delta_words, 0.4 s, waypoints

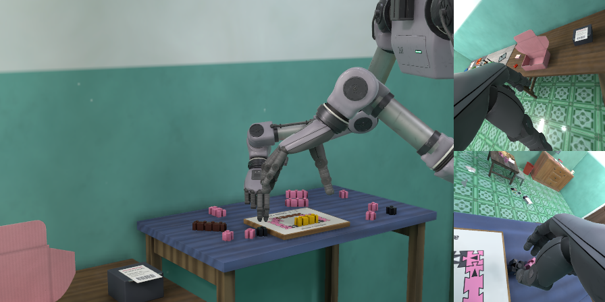R 105 547 1977, 0 100 0, -6 0 -100, 34, tips 15 22 125, 23 72 125, 5 71 125, -11 40 66, -27 37 59. L 136 301 1285, -2 100 -2, 97 1 -24, 96, tips 15 12 123, 26 -105 124, 5 -106 125, -16 -106 122, -40 -102 103. Base. Camera 611, 0 18 98, 100 1 0

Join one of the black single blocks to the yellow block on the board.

R left 2 down 18 near 2 ccw 16 open 1t500500500i500500501m500500500r500500500l500500499 L right 0 tipaway 0
